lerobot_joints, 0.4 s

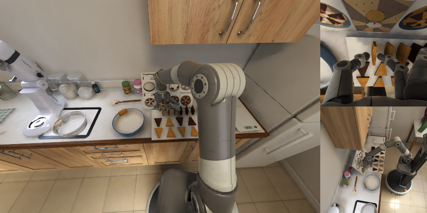R joints -17 30 15 95 -30 68 94, 570 253 69, 2 -5 -100, 24 -97 5, 21, tips 0 -23 176, 30 123 159, 0 21 178, -30 123 159. Torso joints 740. Base. Head 11 47. Camera 18 171 695, 67 13 -73, 18 -98 0
{"j1.pos": -16.7, "j2.pos": 29.8, "j3.pos": 14.6, "j4.pos": 94.7, "j5.pos": -30.5, "j6.pos": 67.5, "j7.pos": 93.9, "grip.pos": 14, "thumb_x.pos": 0.0, "thumb_y.pos": -23.1, "thumb_z.pos": 175.6, "index_x.pos": 30.3, "index_y.pos": 122.9, "index_z.pos": 158.6, "middle_x.pos": 0.0, "middle_y.pos": 20.7, "middle_z.pos": 178.1, "ring_x.pos": -30.3, "ring_y.pos": 122.9, "ring_z.pos": 158.7, "t1.pos": 739.9, "forward.pos": 0.0, "left.pos": 0.0, "turn_left.pos": 0.0, "pan.pos": 10.7, "tilt.pos": 47.1}

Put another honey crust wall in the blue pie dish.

{"j1.pos": -16.7, "j2.pos": 29.7, "j3.pos": 14.6, "j4.pos": 94.7, "j5.pos": -30.5, "j6.pos": 67.5, "j7.pos": 93.9, "grip.pos": 4, "thumb_x.pos": 0.0, "thumb_y.pos": -15.9, "thumb_z.pos": 175.5, "index_x.pos": 30.3, "index_y.pos": 125.4, "index_z.pos": 156.2, "middle_x.pos": 0.0, "middle_y.pos": 12.7, "middle_z.pos": 178.2, "ring_x.pos": -30.3, "ring_y.pos": 125.4, "ring_z.pos": 156.3, "t1.pos": 739.9, "forward.pos": 0.0, "left.pos": 0.0, "turn_left.pos": 0.0, "pan.pos": 10.6, "tilt.pos": 47.1}
